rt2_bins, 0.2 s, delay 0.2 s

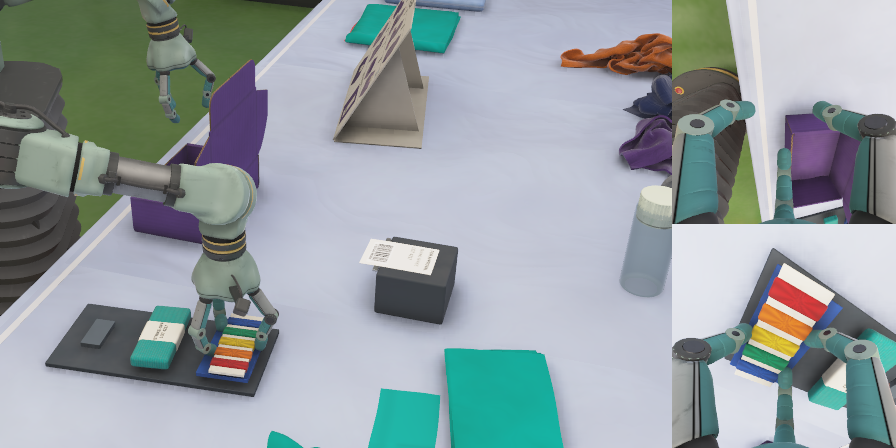R 541 -509 836, 0 0 -100, -97 25 0, 58, tips 0 -46 147, 28 16 145, -28 18 145. L 441 121 925, 18 0 -98, 97 17 17, 70, tips 0 43 145, 37 -22 146, -37 -21 145. Base. Camera 595 -1567 1656, 8 86 -51, 100 -8 3

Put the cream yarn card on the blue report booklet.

0 128 128 128 128 128 128 148 128 110 131 130 139 130 125 140 130 128 128 128 128 128 128 130 128 128 128 128 128 128 128 128 128 128 128 128
